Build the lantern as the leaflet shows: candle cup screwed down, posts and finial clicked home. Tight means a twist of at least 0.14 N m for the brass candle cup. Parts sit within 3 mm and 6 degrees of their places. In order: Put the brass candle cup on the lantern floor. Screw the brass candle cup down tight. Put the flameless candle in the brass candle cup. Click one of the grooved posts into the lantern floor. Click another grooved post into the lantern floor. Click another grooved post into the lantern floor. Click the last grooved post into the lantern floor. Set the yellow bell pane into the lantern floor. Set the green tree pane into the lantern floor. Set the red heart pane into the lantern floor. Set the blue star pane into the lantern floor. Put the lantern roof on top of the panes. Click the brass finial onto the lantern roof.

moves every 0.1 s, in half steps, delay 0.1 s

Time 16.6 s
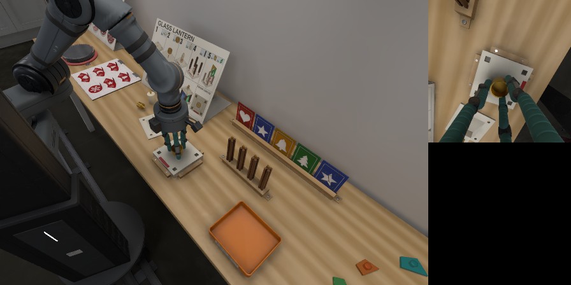C549 R472661383500600500525500403041e433544389

hold
hold
hold
R498500499500478500500
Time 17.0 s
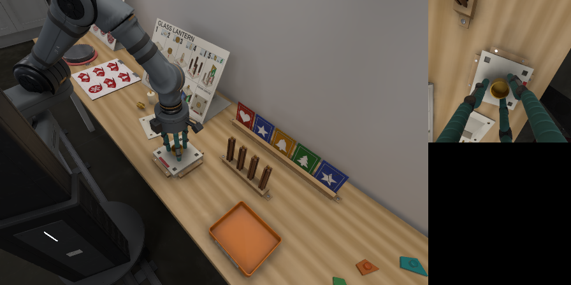C549 R472662383499600500525500403052e434545389

R500500500500436500500
R500500500500406500500
R500498500502398501500
R500498500502396501500
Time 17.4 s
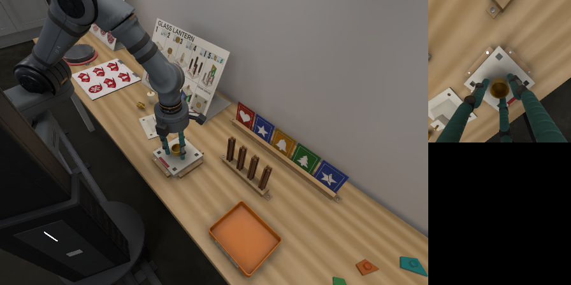C549 R472662383499600499570500428052e434544389

R500500500503396499500
R500500500501396498500
R500500500500398500500
R500500500502398501500
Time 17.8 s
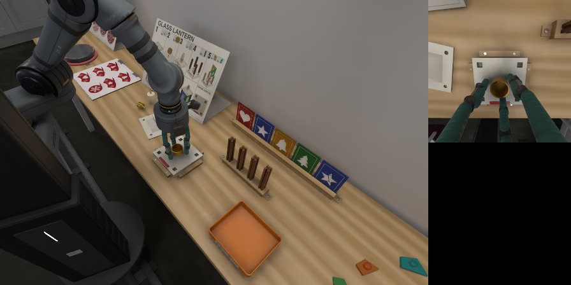C549 R472662383500600499600500500052e435543388

R500500500502398501500
R501500498502398501500e511490487
R500500500500398500500
R501500498502396501500
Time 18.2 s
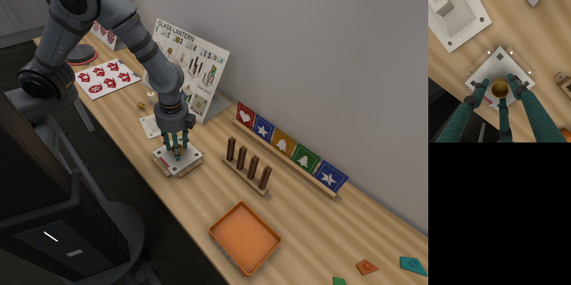C549 R472662383500600500570501571052e437541386

R500498500502396501500
R500498500502398501500
R500500500502398501500
R500500500500398500500
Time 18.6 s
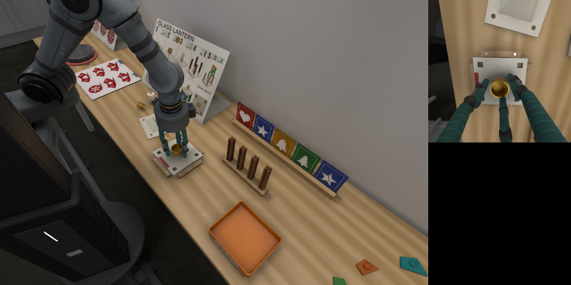C549 R472661383499600500498500600052e438540385

R500500500500398500500
R500500500502398501500
R500500500502396501500
R500500500502396501500
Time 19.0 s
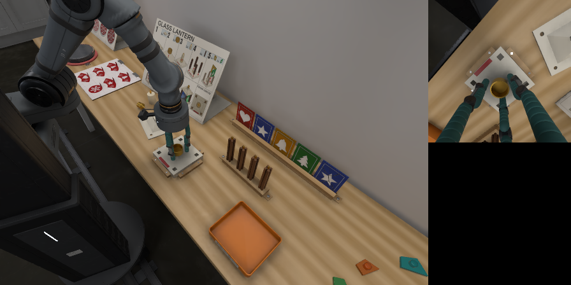C549 R472661383500600500428500569052e439540383

R500500500502398501500
R500500500500398500500
R498498499500398500500
R500498500502398501500
